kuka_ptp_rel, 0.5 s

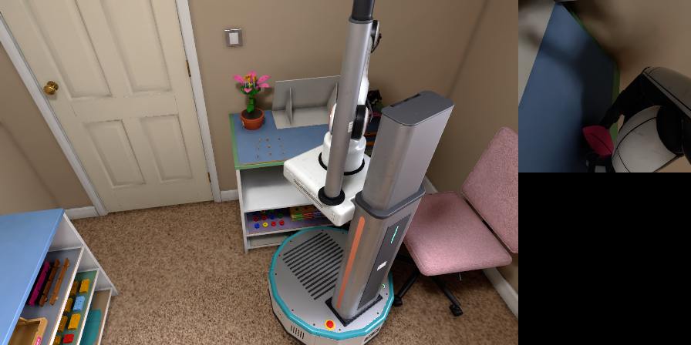R joints 49 53 94 -114 30 81, 429 -603 793, -39 -33 -86, 65 -76 0, 22, tips 22 36 177, 21 96 178, 9 62 100, -14 57 89, -30 57 81. Torso joints 576. Base. Camera -574 730 1766, 64 -37 -67, -53 -85 -4

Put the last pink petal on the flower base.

PTP_REL {A1 -0.02, A2 -2.72, A3 1.02, A4 3.68, A5 -0.48, A6 -3.78}
GRIP(7.0)
